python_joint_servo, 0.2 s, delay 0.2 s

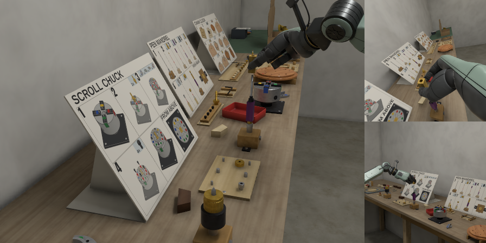R joints 26 2 112 -35 -64 104, 560 -344 245, 75 -25 -61, -34 -94 -2, 5, tips 20 39 148, 22 72 150, 8 54 76, -14 52 67. Torso joints 785. Base. Camera 768 598 468, -1 -92 -38, -100 2 -2
arm.servo_j([0.456, 0.026, 1.949, -0.615, -1.116, 1.809])
arm.gripper.move(0.005)
arm.move_thumb(0.020, 0.039, 0.148)
arm.move_index(0.022, 0.072, 0.150)
arm.move_middle(0.008, 0.054, 0.076)
arm.move_ring(-0.014, 0.052, 0.067)
torso.move(0.785)
base.move(0.000, 0.000, 0.000)

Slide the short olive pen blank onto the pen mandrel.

arm.servo_j([0.452, 0.030, 1.943, -0.613, -1.133, 1.803])
arm.gripper.move(0.000)
arm.move_thumb(0.023, 0.055, 0.143)
arm.move_index(0.024, 0.056, 0.145)
arm.move_ring(-0.014, 0.051, 0.068)
